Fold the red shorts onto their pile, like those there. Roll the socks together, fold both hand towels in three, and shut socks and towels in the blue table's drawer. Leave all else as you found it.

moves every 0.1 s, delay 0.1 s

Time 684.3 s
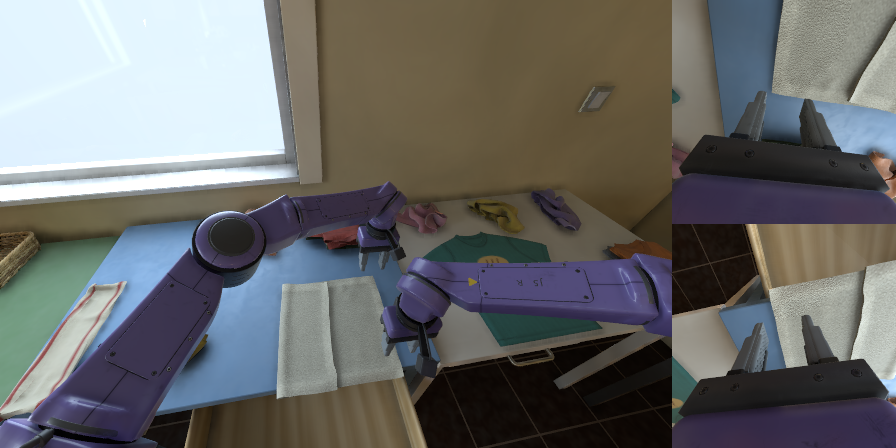C541 R528640303495600499401495485045e603555273 L520640358495600499401495485045e457569309 E509541

R500510500 L500511499
R500514500 L500514499
R500517500 L500517499
R500520500 L500520499
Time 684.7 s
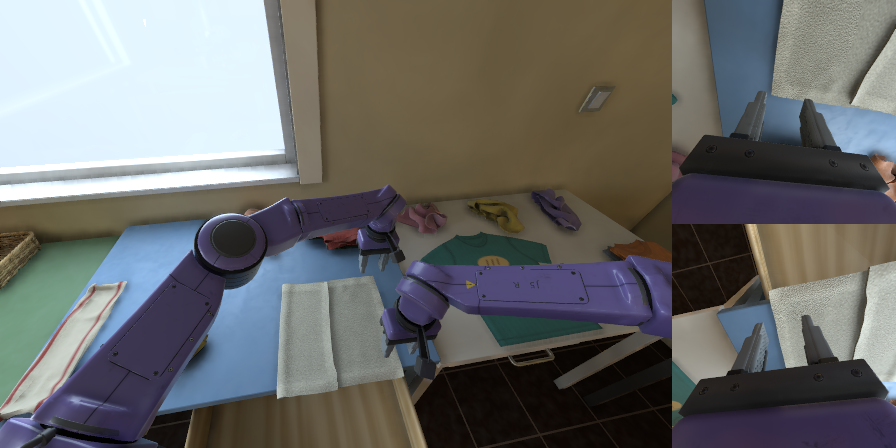C541 R529642303495600499401495485045e603556273 L520642358495600499401495485045e457571309 E509541

R500521500 L500521499
R500521500 L500522499
R500522500 L500522499
R500521500 L500522499
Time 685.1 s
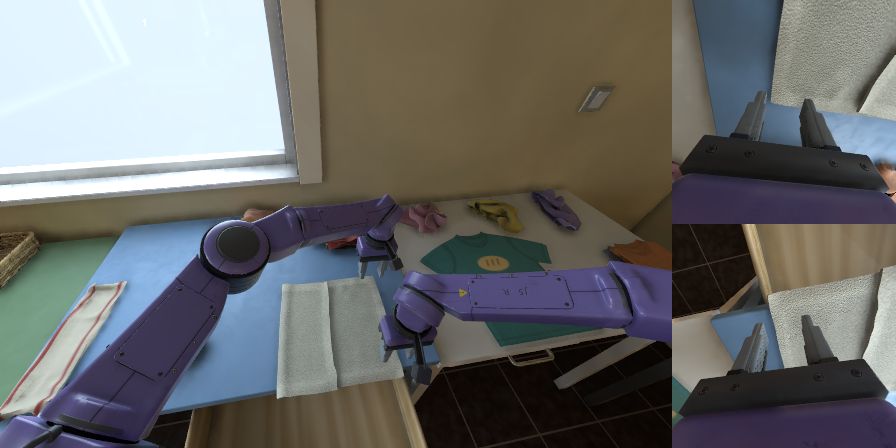C541 R529650303495600499401495485045e602560276 L521650358495600499401495485045e458575309 E509541

R500520500 L500520500
R500518500 L500519500
R500515500 L500515500
R500512500 L500512499
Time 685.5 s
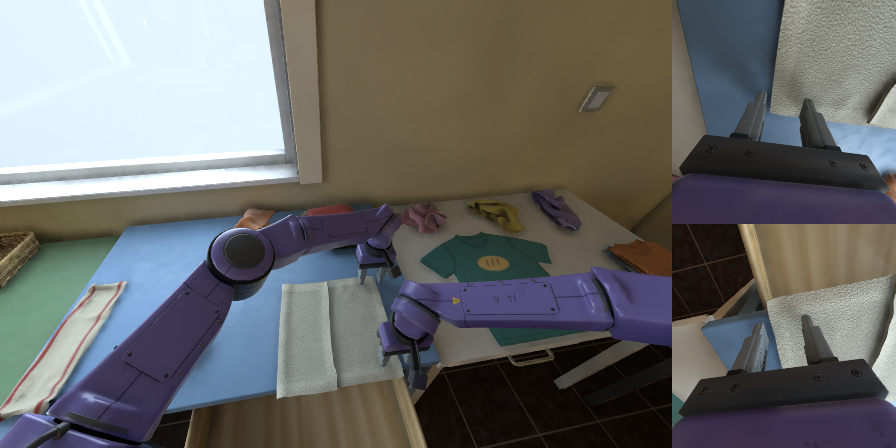C541 R529655303495600499401495485045e601562277 L521655358495600499401495485045e459578309 E509541

L500507500
hold
hold
R500503500500500500500
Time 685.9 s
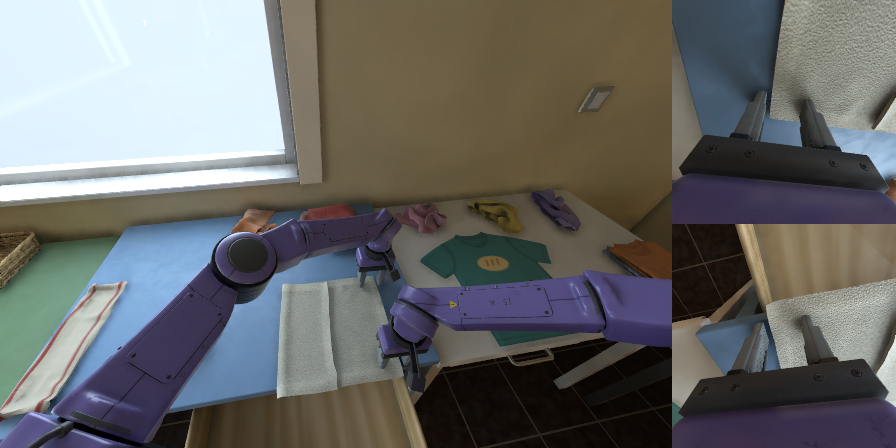C541 R529658304495600499401495485045e601564279 L521658358495600500401495485045e459580309 E509541

hold
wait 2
R499502500500500500494 L498503500500500500494
R498502500500500500489 L497503500500500500489
R497503500 L496503500
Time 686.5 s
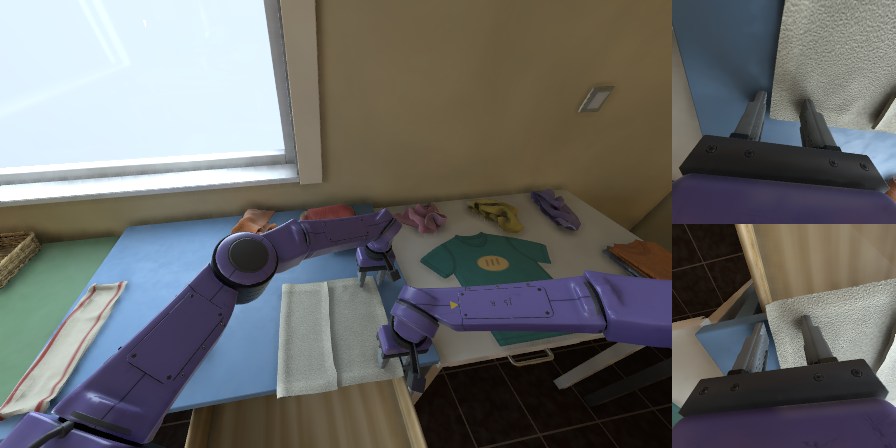C541 R528658304494600500401494485034e601564278 L520658358494600500401494485034e459580309 E509541

R497503500500500499492 L496503500500500500492
R496503500 L495503500
R496503500500500499496 L495504500499500499496
R495503500 L495503500
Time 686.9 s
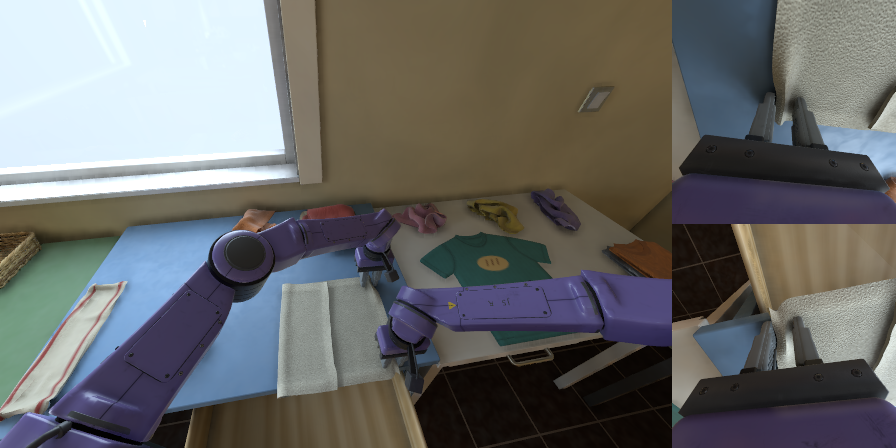C541 R527658304495600500401495485025e600564279 L519658358494600500401494485025e458579310 E509541

R495503500499500500494 L495504500499500499494
R495503500 L495504500500500500500
R495503500499500500495 L495504500500500500495
R495503500 L494504500
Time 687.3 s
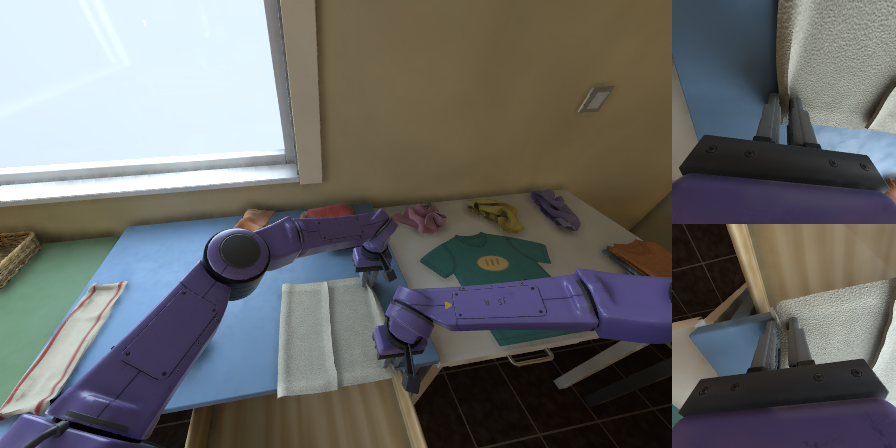C541 R526658304495600499401495485015e599564280 L518658358495600499401495485015e456579310 E509541

R495504500500500500496 L494504500500500500496
R495504500 L494504500
R495504500 L494504500
R495504500 L494504500
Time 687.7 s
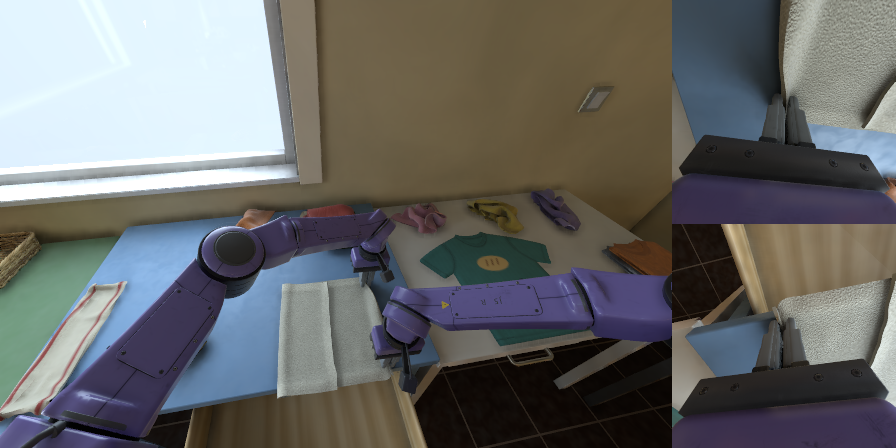C541 R524658303494600499401494485007e598564281 L517657357495600500401495485007e454578311 E509541

R495504500 L494505500
hold
hold
hold
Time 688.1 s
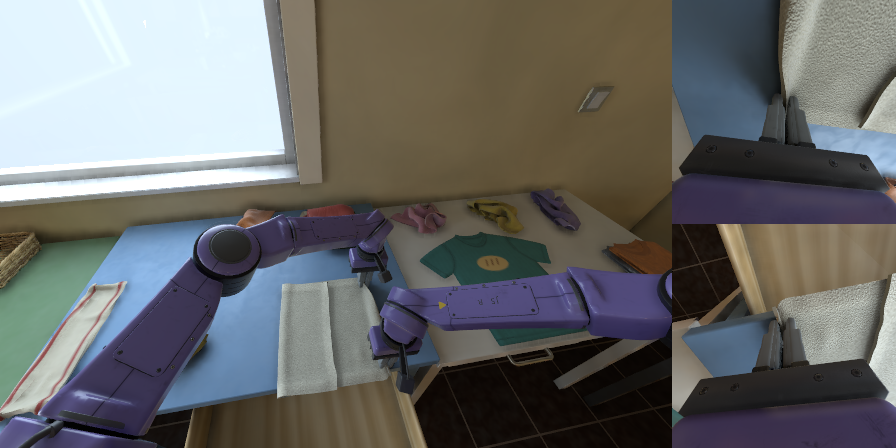C541 R523658303494600499401494485007e597564281 L515658357495600500401495485007e453578311 E509541

R499504500
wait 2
R498501500500500499500 L497502500
R497498500500500498500 L495499500
R495494499500500497500 L493494500499500499500
R493489499500500496500 L492489500500500498500
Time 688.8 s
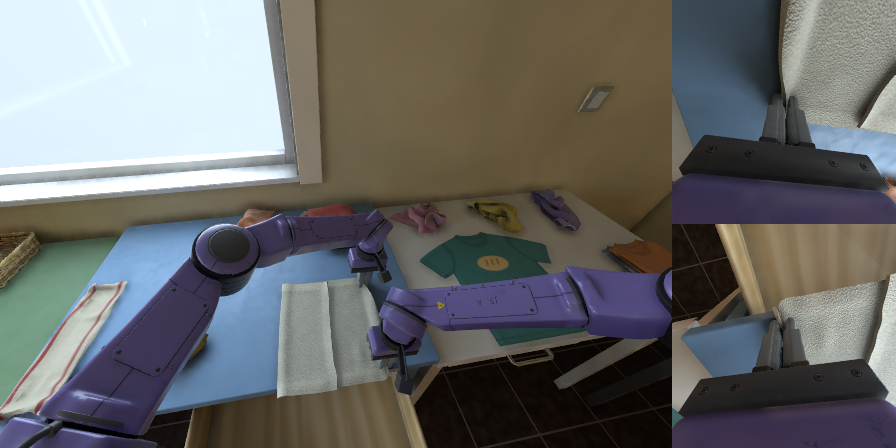C541 R523658303495600500401495485007e597564281 L515657357495600500401495485006e452577311 E509541

R490485499 L490484499500500497500
R489482498501500497500 L489481498500500497490
R488481498 L487481498
R487481498 L487481498500500498500
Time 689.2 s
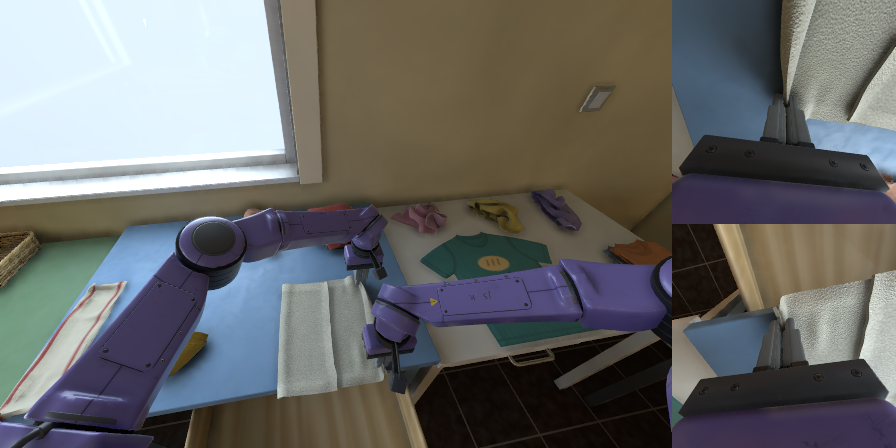C541 R520653302499600500401499485006e593560282 L512652356498600500401498485006e445573312 E509541

R486482498500500499500 L486482497500500497500
R485483498 L485482498501500496500
R484483497500500498500 L484484497501500496500
R483484497500500498500 L483484498501500496500
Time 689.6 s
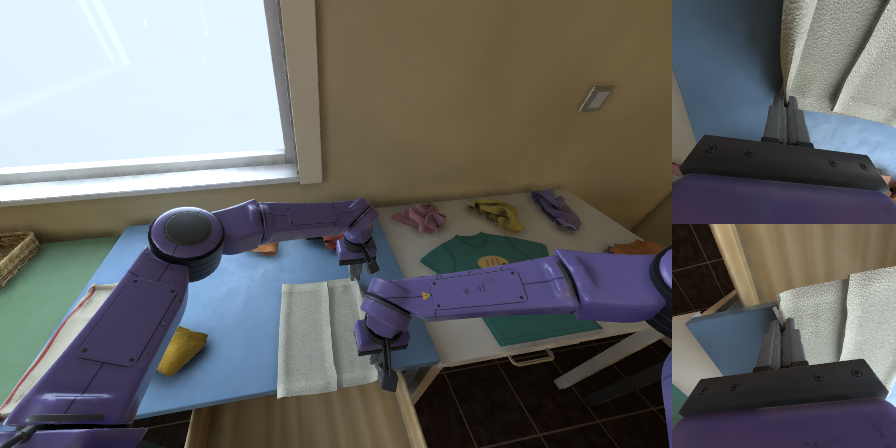C541 R516647302500600500401500485006e589557283 L507647355501600500401501485004e437569312 E509541

R482485497500500498500 L482485497500500496500
R482486498500500498500 L482486498500500495500
R481488497500500498500 L481488497500500495500
R481490497500500498500 L481490497501500495500
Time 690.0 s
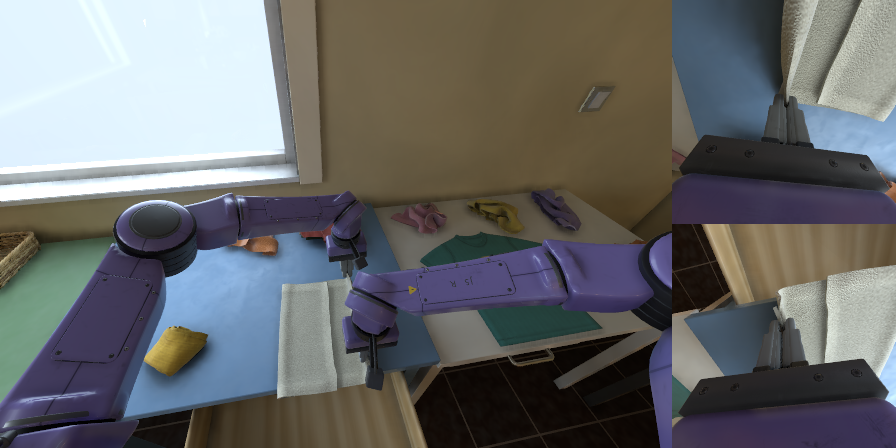C541 R510642301502600500401502485006e584554285 L502642355506600501401506485004e428566311 E509541

R480492497500500498500 L480492497501500494500
R480493497500500498500 L480493497501500494500
R480494496501500498500 L480495497500500494500
R481496497501500498500 L482496498500500495500
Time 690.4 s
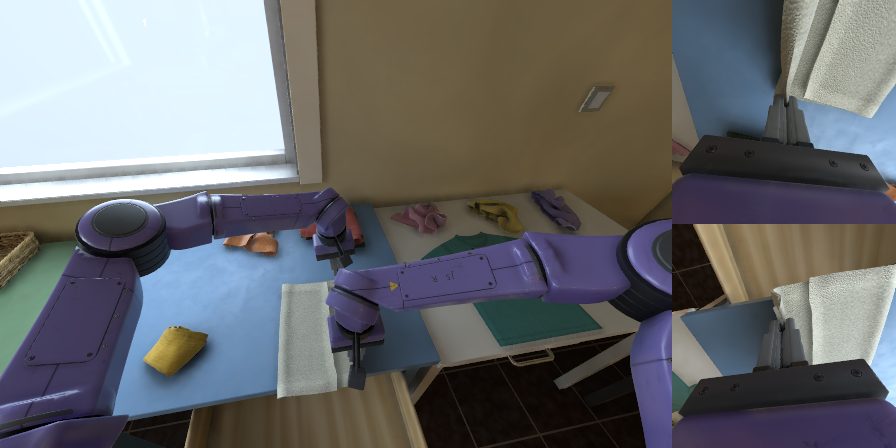C541 R505640300504600500401504485006e579553286 L496640354511599502402511485004e421565310 E509541

R484497497 L485497498500500496500
R487498498500500498500 L488498498501500497500
R492499499500500499500
L496500499500500498500
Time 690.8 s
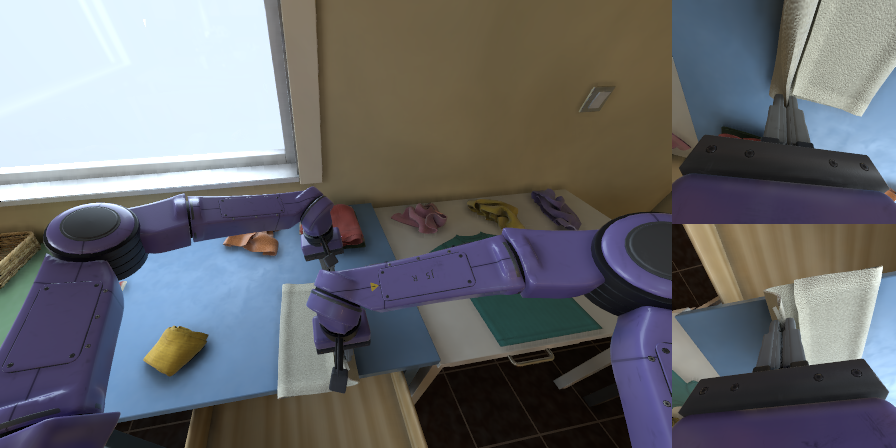C541 R499638299507600501401507485006e572553288 L491638353516599502402516486004e413565307 E509541

L499500500500500499500
hold
hold
hold
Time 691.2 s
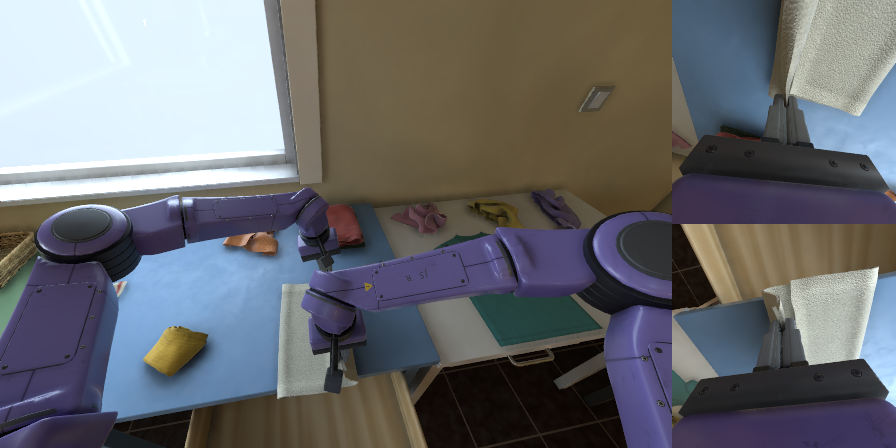C541 R498638299507600501401507485006e572553288 L490638353517599503403517485004e412566307 E509541

R498500499 L497500499500500499500
R494501499500500499500 L494501499500500498500
R489502498 L489502498500500497500
R485503498500500498500 L485503498501500496500
R482505497 L481505497501500495500
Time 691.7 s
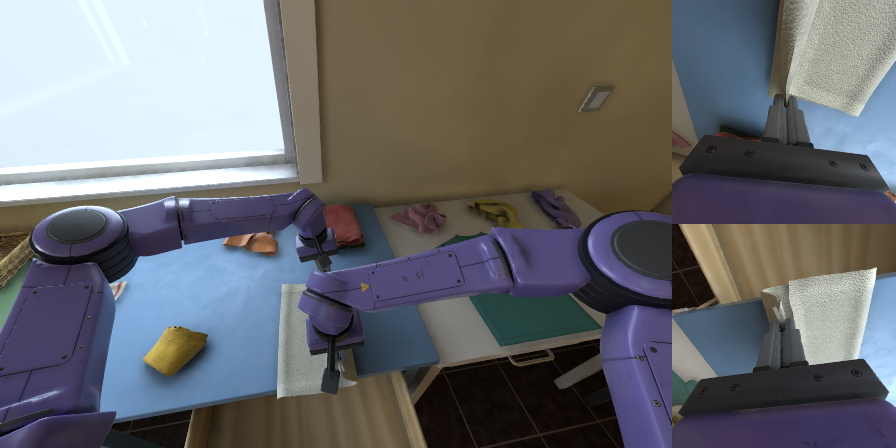C541 R497639299507600501401507485006e570553288 L489639353518598503403518485004e410566307 E509541

R480506497501500498500 L479506497501500495500
R479507496501500498500 L479507497501500494500
R479507497501500498500 L479508497500500494500
R479509497500500498500 L480509497501500494500
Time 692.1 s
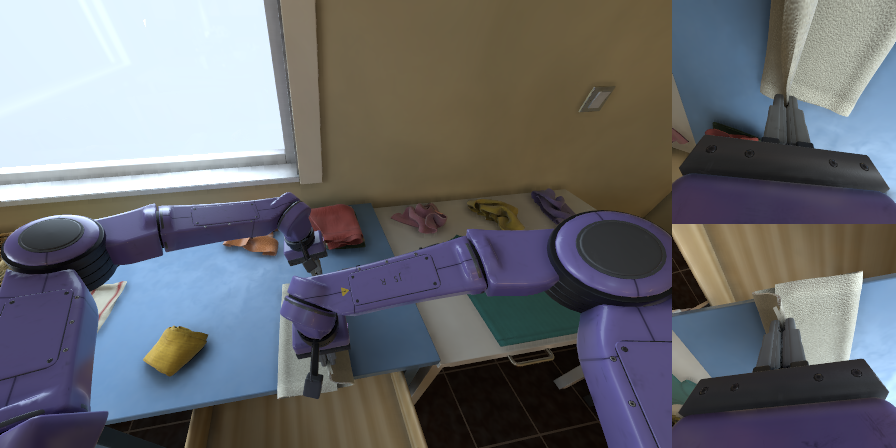C541 R490641298510599502402510485006e561554290 L482641352524597504404524486004e400569302 E509541

R480510497500500497500 L480511497501500494500
R481512497 L481512497501500493500
R482513497501500497500 L481513497501500493500
R482514497501500497500 L481514497501500493500
